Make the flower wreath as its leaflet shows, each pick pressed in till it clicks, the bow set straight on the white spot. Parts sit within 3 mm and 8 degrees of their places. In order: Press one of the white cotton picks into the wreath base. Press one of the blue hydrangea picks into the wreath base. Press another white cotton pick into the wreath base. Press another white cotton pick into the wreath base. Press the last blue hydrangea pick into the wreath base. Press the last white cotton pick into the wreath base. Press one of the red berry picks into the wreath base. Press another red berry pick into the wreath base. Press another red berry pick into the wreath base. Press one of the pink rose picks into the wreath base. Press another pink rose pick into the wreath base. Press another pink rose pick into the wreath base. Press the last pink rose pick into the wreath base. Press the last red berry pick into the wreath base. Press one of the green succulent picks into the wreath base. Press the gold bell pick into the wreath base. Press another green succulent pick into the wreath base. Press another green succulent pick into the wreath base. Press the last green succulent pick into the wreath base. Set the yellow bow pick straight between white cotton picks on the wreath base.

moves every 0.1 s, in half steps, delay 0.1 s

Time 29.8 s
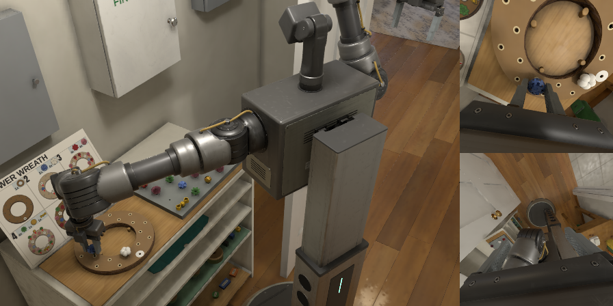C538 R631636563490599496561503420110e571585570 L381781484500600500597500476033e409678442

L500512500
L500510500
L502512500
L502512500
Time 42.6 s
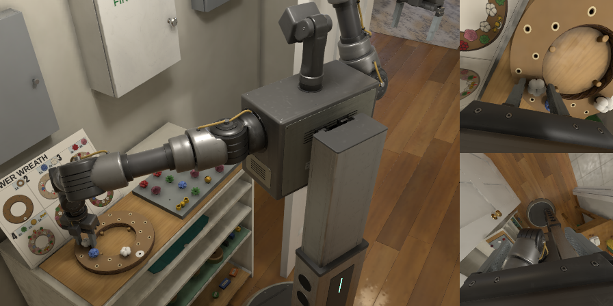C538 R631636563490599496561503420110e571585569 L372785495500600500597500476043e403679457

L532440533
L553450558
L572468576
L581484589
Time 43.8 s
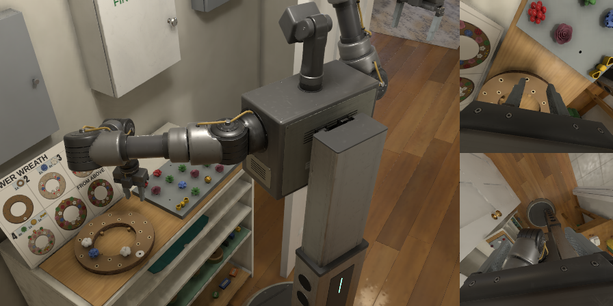C538 R631636563490599496560503420110e571585570 L411772537499600500597500476043e399676485

L583500589e515502615
L583498589e521502613
L581500589e529506612
L581500589e536506610
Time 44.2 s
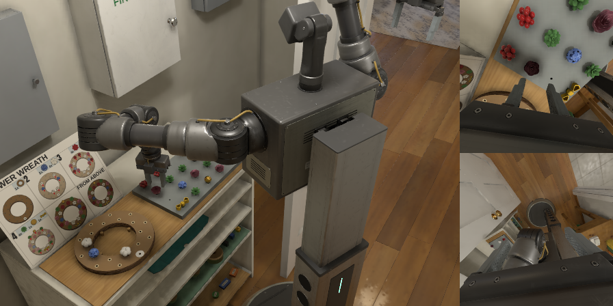C538 R631637564490599496561503420110e571585569 L427772555500600500597500476043e402677507

L581500589e543506607
L581498589e550506604
L583500589e556506602
Re502500502 L583500589e565502600
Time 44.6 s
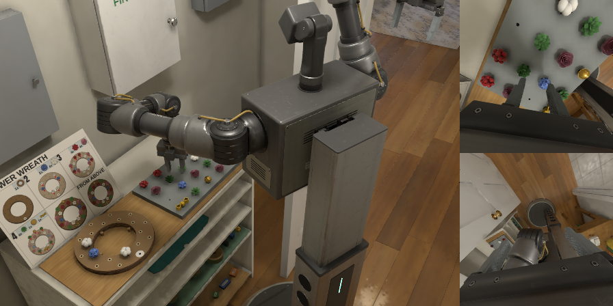C538 R631636563490599496561503420110e571585569 L443772573500600500597500476043e410678530

L581500589e573486599
L583498589e578484594
L581500589e582496585
L581504589e586506575
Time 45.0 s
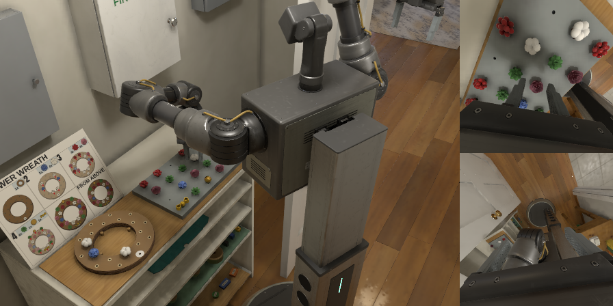C538 R631636563490599496561503420110e571585569 L460772591500600499597500476043e425677550

L578510584
L566518573
L553524558
L533524536
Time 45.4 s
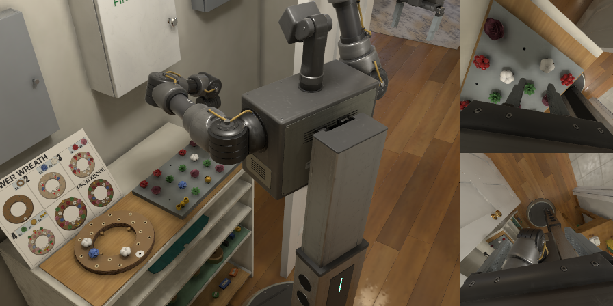C538 R631637563490599496561503420110e571585570 L475774608500600499597500476043e442679565

L519522518
L505514505
hold
hold
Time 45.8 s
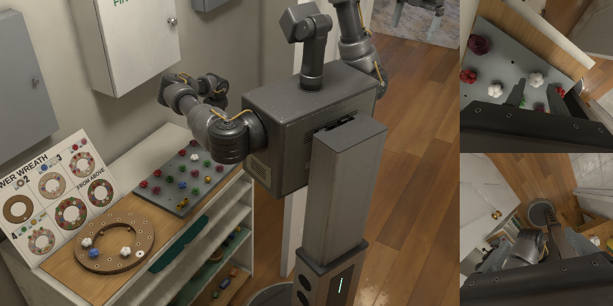C538 R631637563490599496561503420110e571585570 L480778613500600499597500476043e449683568

hold
hold
hold
hold
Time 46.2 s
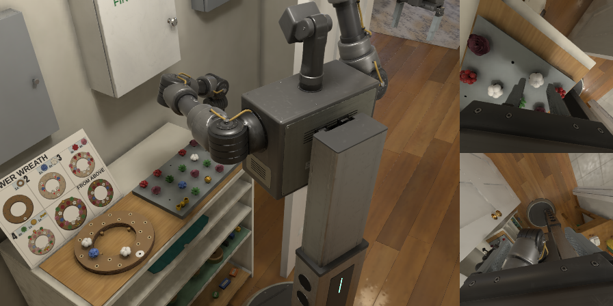C538 R631637563490599496561503420110e571585570 L480779613500600500597500476043e449683568

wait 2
L498504498
L500522500
L500540500
L500542500
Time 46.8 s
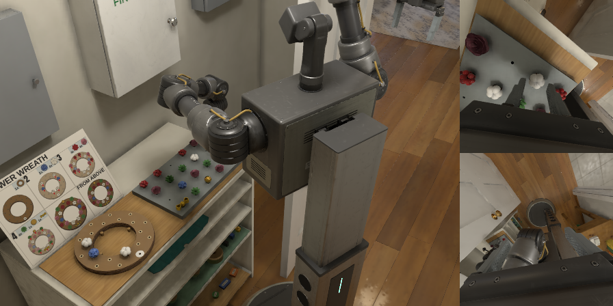C538 R631637563490599496561503420110e571585570 L480781613500600500597500476043e449684568

L498530500
L500514500
hold
hold
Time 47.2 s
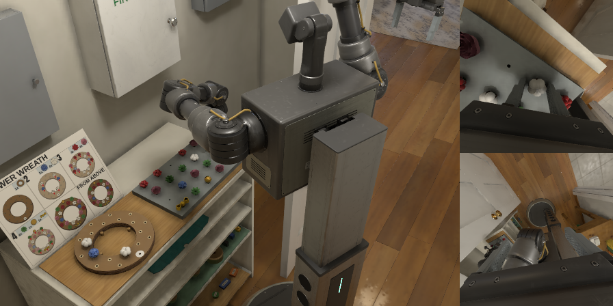C538 R631636564490599496561503420110e571585570 L480786613500600500597500476043e450689568

L500500500500500500460
L500500500500500500460
L500500500500500500460
L500500500500500500460
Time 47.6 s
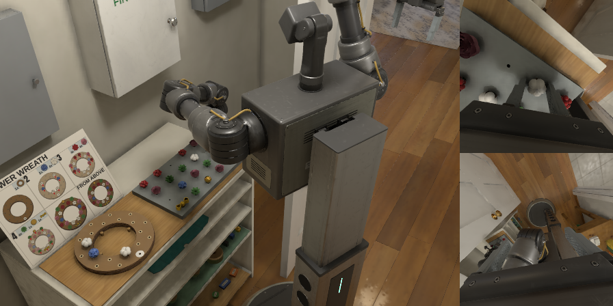C538 R631637563490599496561503420110e571585570 L480786613500600500597500476035e450689568

L500500500500500500490
L500500500500500500490
L500496500500500500490
L500480500
L500462498
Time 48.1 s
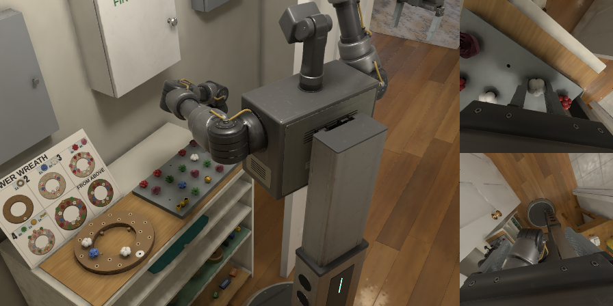C538 R631637563490599496561503420110e571585570 L480786613500600500597500476033e450689568

L494440489e477452493
L483428472
L468430448
L457444423e424442451
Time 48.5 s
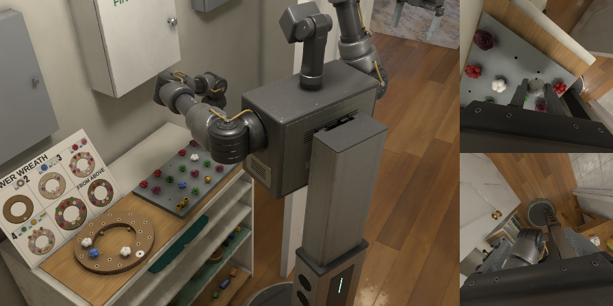C538 R631637564490599496560503420110e571585570 L478774609500600500597500476033e446681567

L446466407e420450442
L444482398e420466434
L444494398e419488428
L444498398e424494423
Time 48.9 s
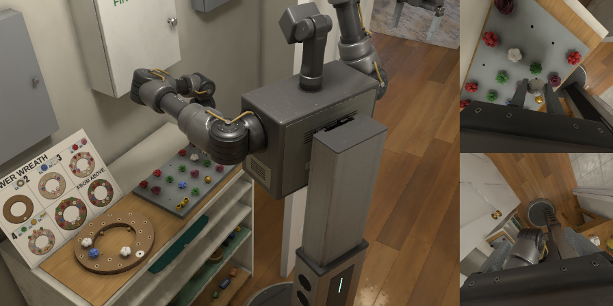C538 R631636563490599496560503420110e571585569 L468767591500600500597500476033e431672556

L444500398e429496420
L442500398e433496412
L441500400e437498409
L442500398e441498402
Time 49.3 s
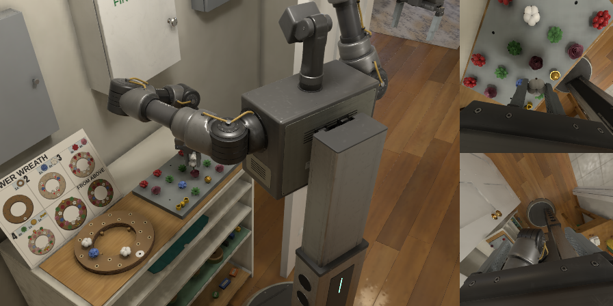C538 R631637564490599496561503420110e571585570 L456767571500600500597500476033e416670539

L444500396e446498397
L445500401e453500394
L443500400e458500387
L443500400e464500378
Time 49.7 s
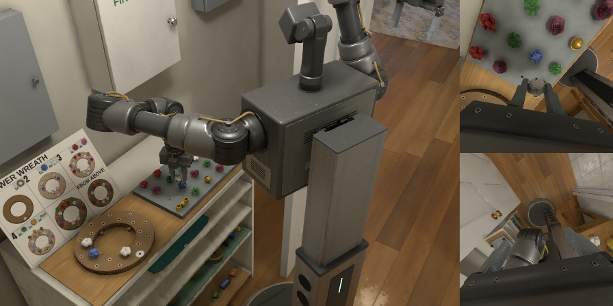C538 R631636563490599496561503420110e571585569 L445767551500600500597500476033e405670519

L444500398e471510365
L444500398
L444500398
L444500398500500500500
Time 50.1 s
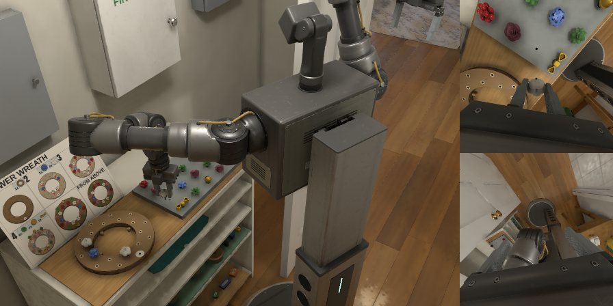C538 R631637563490599496560503420110e571585569 L434767531500600500597500476033e399672492

L443502400
L445504403
L445514403
L446524405
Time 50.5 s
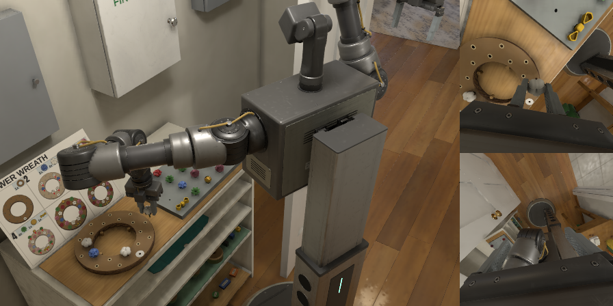C538 R631636563490599496561503420110e571585569 L423768511500600500597500476033e402674462

L457538422
L469546444
L483542472
L494532491
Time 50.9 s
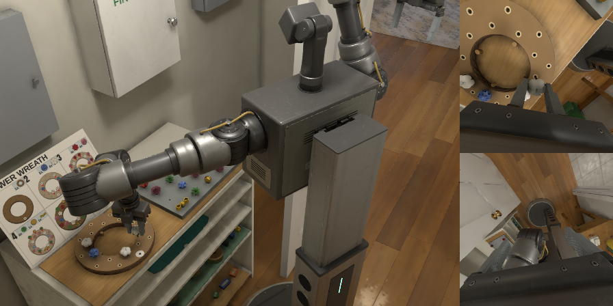C538 R631636563490599496560503420110e571585569 L415776496500600500597500476033e408677444

L500516500
hold
L500500500
hold
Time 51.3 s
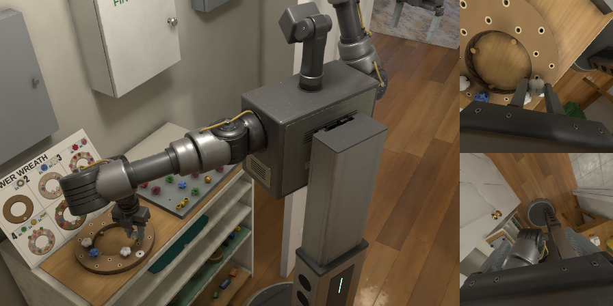C538 R631637564490599496561503420110e571585569 L414779496500600500597500476033e408678444

hold
L500502500
L502506500
L502510500
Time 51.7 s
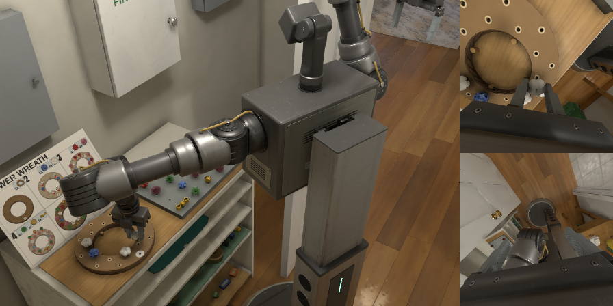C538 R631636563490599496561503420110e571585569 L414779496500600500597500476033e408678444

L502512500
L500512500
L500512500
L502512500
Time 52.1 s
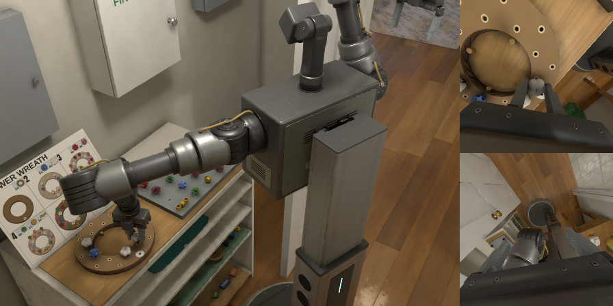C538 R631636563490599496561503420110e571585569 L414782496500600500597500476033e408678445

L502512500
L500512500
L500512500
L500512500
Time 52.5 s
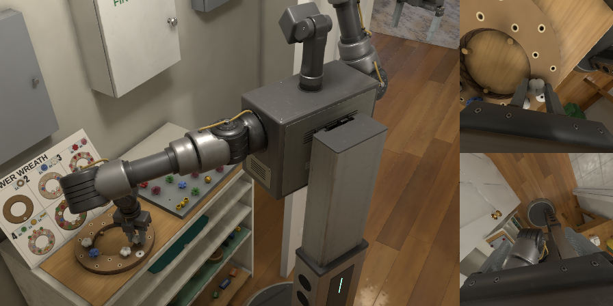C538 R631636563490599496561503420110e571585569 L415784496500600500597500476033e407679446

L500512500
L500510500
L500506500
hold
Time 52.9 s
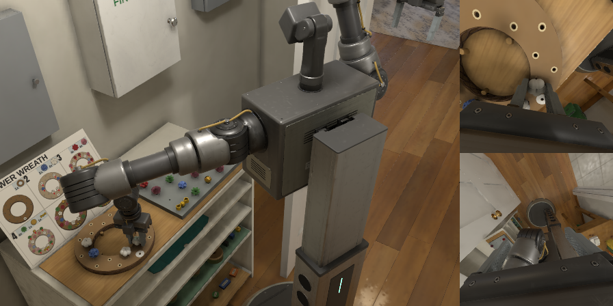C538 R631636563490599496561503420110e571585569 L415786496500600500597500476033e407679447

hold
L500500500
hold
hold
hold
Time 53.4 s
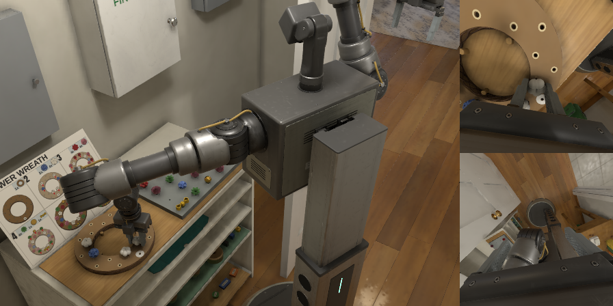C538 R631637563490599496560503420110e571585569 L415786496500600500597500476033e407679447

L500500500500500500514
L500500500500500500510
hold
hold
L500500500
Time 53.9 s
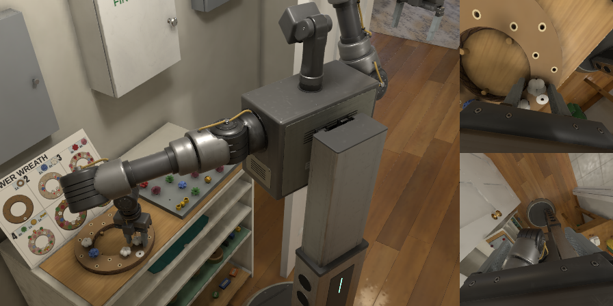C538 R631636563490599496561503420110e571585569 L414786496500600500597500476043e407679447

L500490500
L502474502
L506454511
L512440523
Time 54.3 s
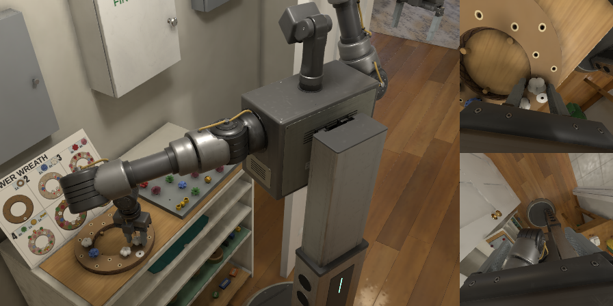C538 R631636563490599496561503420110e571585569 L414784496500600500597500476043e407679446

L523444548
L535460575
L543478595
L546488602e463492627
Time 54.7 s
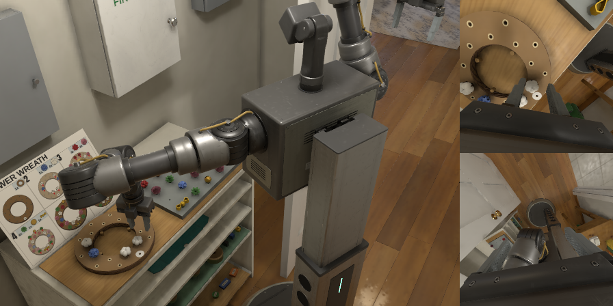C538 R631636563490599496561503420110e571585569 L419774504500600500597500476043e405677452

L545496597e474492632
L547498598
L547500596
L548500600
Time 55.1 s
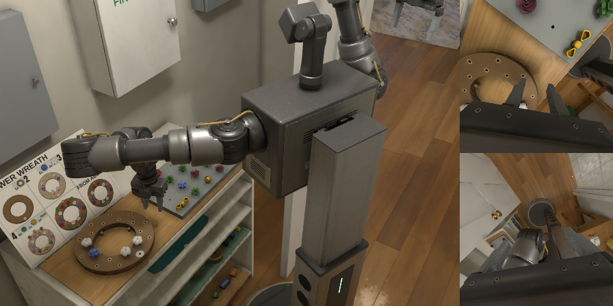C538 R631636564490599496561503420110e571585570 L427772524500600500597500476043e399676478

L546500600
L546500600e516498620
L545504597e525500614
Re500500498 L545508597e532504611
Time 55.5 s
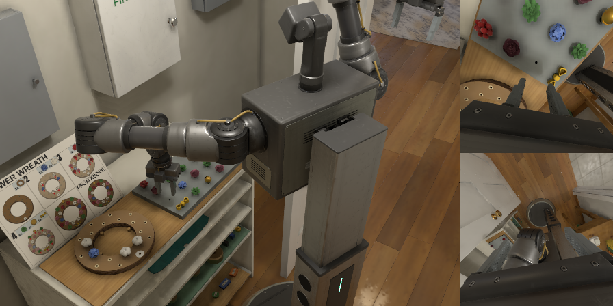C538 R631637564490599496561503420110e571585570 L437772544500600499597500476043e401677503

L541516586
L534522573
L523524548
L513524525
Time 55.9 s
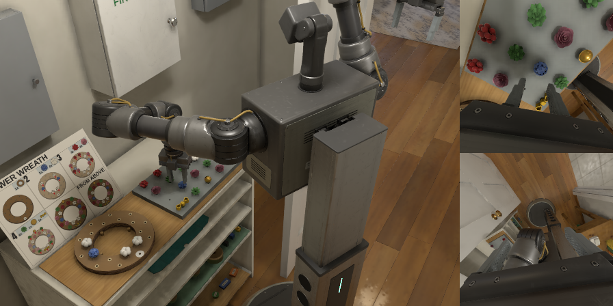C538 R631637564490599496560503420110e571585569 L445775561500600499597500476043e407679523

L506516509
hold
hold
hold
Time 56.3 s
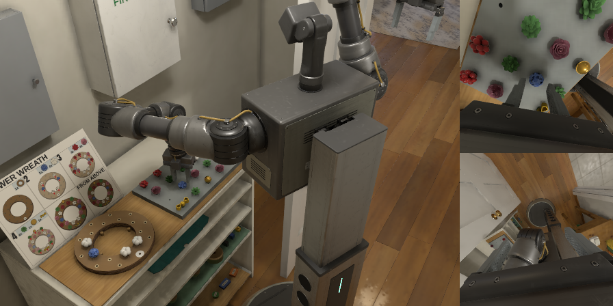C538 R631636563490599496561503420110e571585569 L447779565500600500597500476043e409681527

L500522502
L500542502
L500544500
L500528500
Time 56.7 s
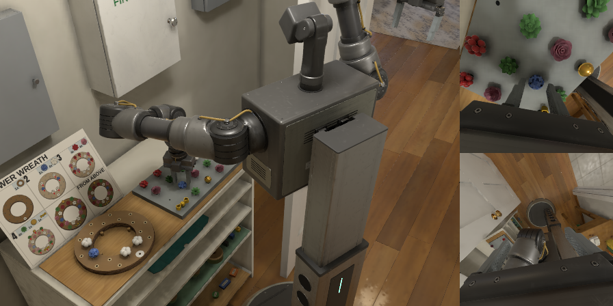C538 R631637563490599496560503420110e571585569 L447783565500600500597500476043e409684527

L500514500
hold
hold
L500500500500500500460
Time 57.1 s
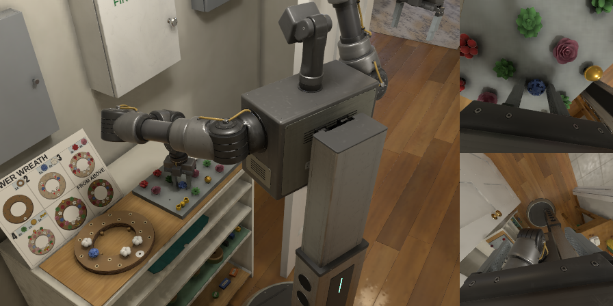C538 R631636563490599496561503420110e571585569 L447786565500600500597500476043e410687527

L498500500500500500460
L500500500500500500460
L500498500500500500463
hold
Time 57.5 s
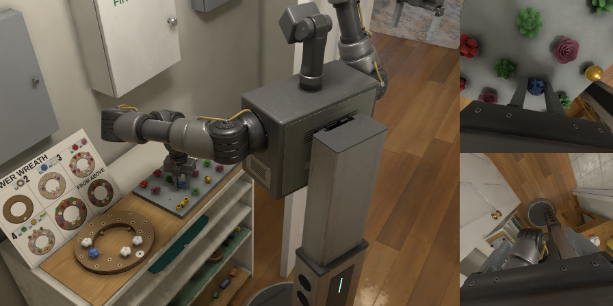C538 R631636563490599496561503420110e571585569 L447786565500600500597500476033e410687527

hold
L500498500
L500484500
L498464498e495472497
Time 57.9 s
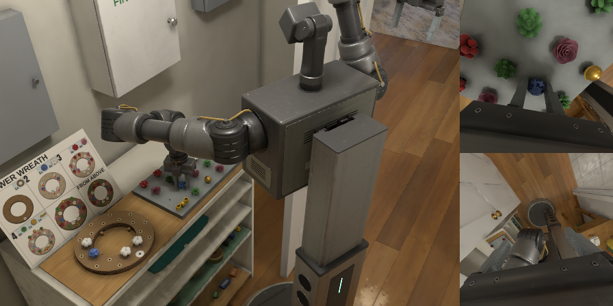C538 R631637563490599496561503420110e571585569 L447786565500600500597500476033e410687527

L493442492e488456487
L483428482e480442471
L464430460
L445444439
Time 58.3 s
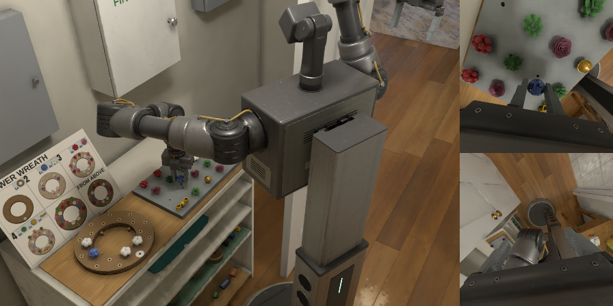C538 R631637564490599496561503420110e571585570 L445776564500600500597500476033e408679525

L432464426
L427480421
L427492419
L427498419e483492388
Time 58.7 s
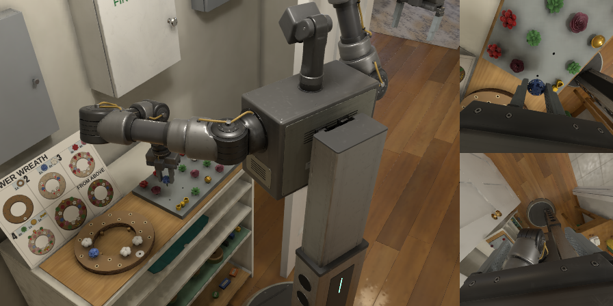C538 R631636563490599496560503420110e571585569 L433768550500600500597500476033e401673506

L427502421
L427506421
L429514422
L430526424
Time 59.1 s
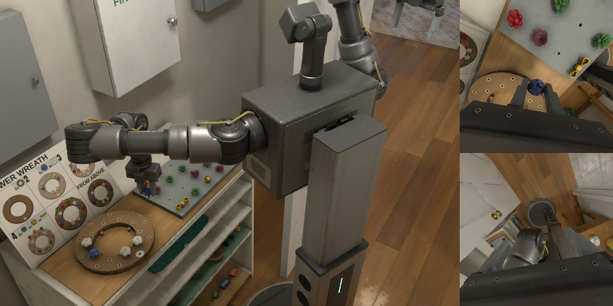C538 R631637563490599496561503420110e571585570 L418768534500600500597500476033e399673483

L443538439
L460544457
L480540479
L495530493
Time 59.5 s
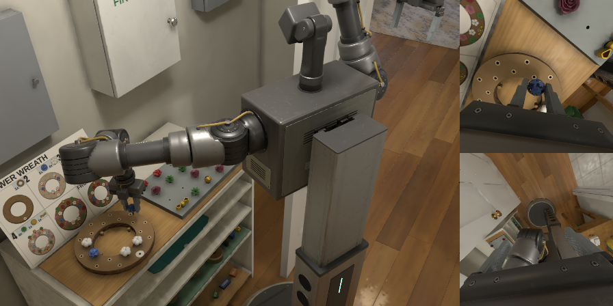C538 R631636563490599496561503420110e571585570 L407775522500600500597500476033e400676469

L500516500
hold
hold
hold
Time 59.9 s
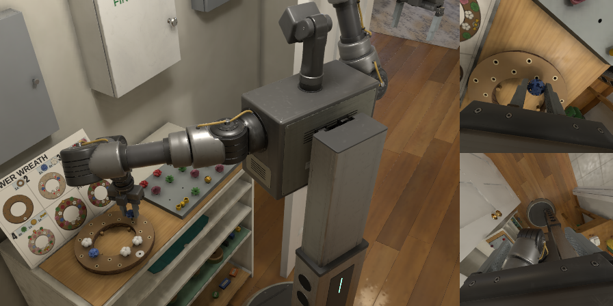C538 R631637564490599496561503420110e571585570 L406779521500600500597500476033e400678469

L502502500
L502508500
L502512500
L500512498
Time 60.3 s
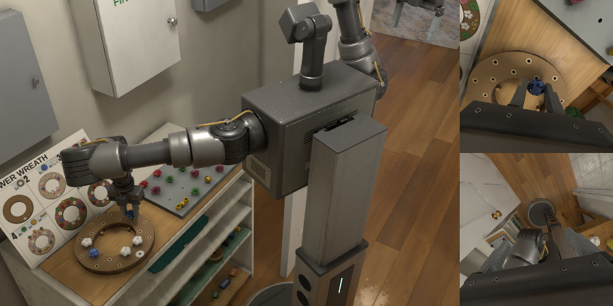C538 R631636563490599496561503420110e571585570 L406779521500600500597500476033e400678469

L500512498
L500512500e499498506
L500512500
L500510500
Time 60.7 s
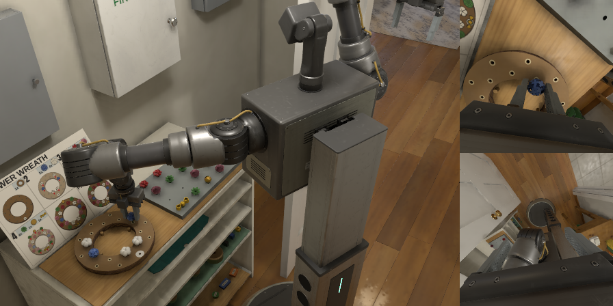C538 R631636563490599496561503420110e571585570 L406782520500600500597500476033e400679470

L500512498
L500512500
L500514500
L500514500
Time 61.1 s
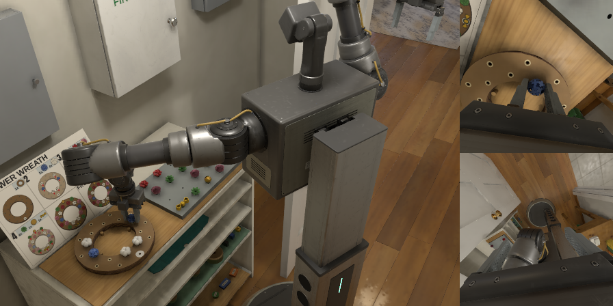C538 R631637563490599496560503420110e571585570 L406784521500600500597500476033e400680471

L500512500
hold
hold
hold
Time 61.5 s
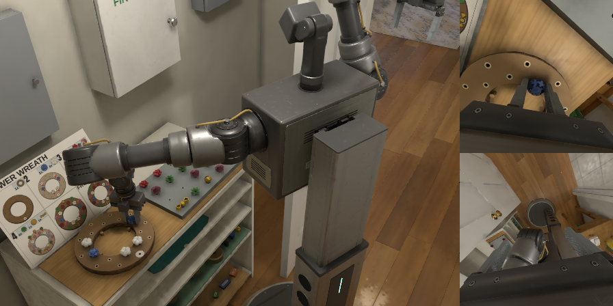C538 R632637563490599496561503420110e571585570 L406786521500600500597500476033e400680472

L498500500
hold
hold
hold
L500500500
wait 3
L500500500500500500514
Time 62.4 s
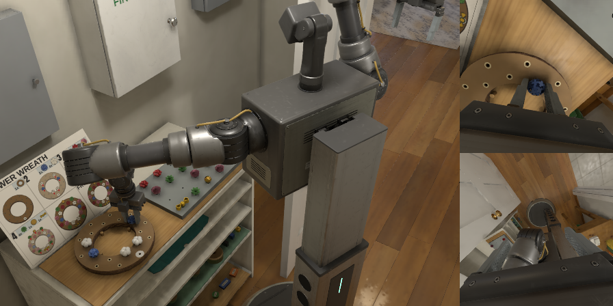C538 R631636563490599496561503420110e571585570 L406786521500600500597500476033e400680472

L500500500500500500510
hold
hold
hold
L500490500
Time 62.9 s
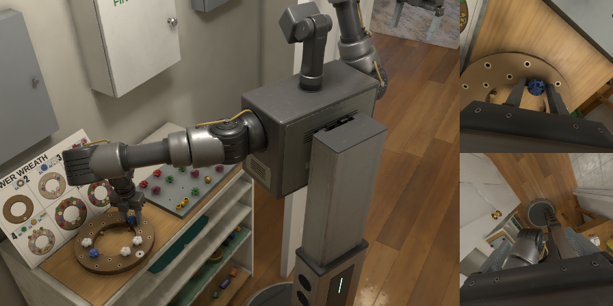C538 R631636563490599496561503420110e571585570 L406786521500600500597500476043e400680472

L502472500
L508452510
L517438526
L532444554
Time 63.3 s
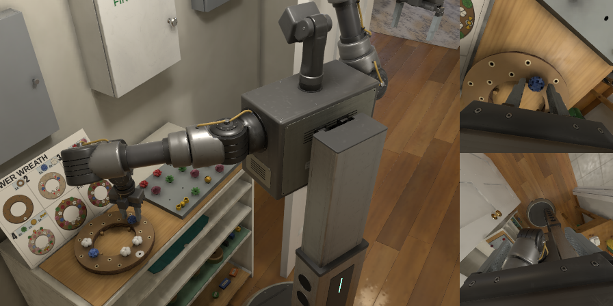C538 R631636563490599496561503420110e571585570 L406781521500600500597500476043e400679470

L548460584500502500500
L559480600e495488613
L561490607
L561496607498502500500
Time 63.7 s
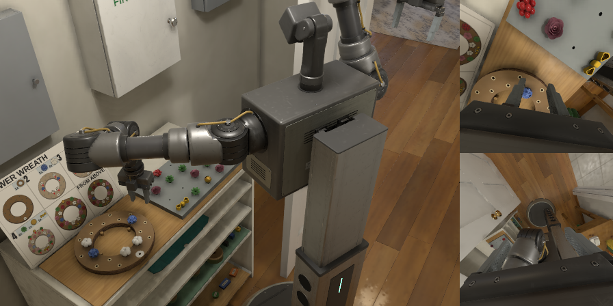C538 R631636563490599496560503420110e571585570 L415773535500600500597500475043e399675484

L564500603
L562500603
L562500605502502500500e533502615
Re499500494 L562500605e540500613
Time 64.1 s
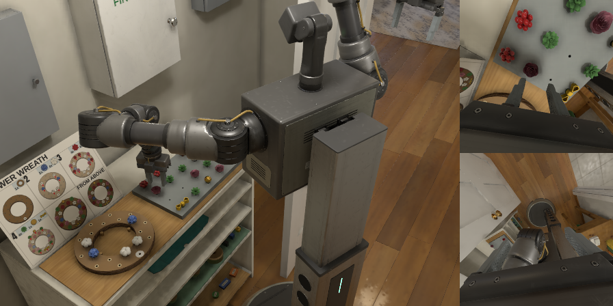C538 R631636563490599496560503420110e571585571 L427772556500600499597500475043e402676509

L562498605e545502608
Re499500494 L562500605500502498500e552506605
L562500603
L562502605500502500500
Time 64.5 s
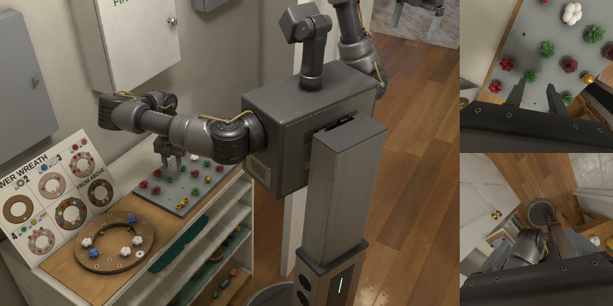C538 R631637563490599496561503420110e571585569 L439772578500600500596500473043e411676531

L561506607
L556514594502502500500
L547522577502502500500
L532526554
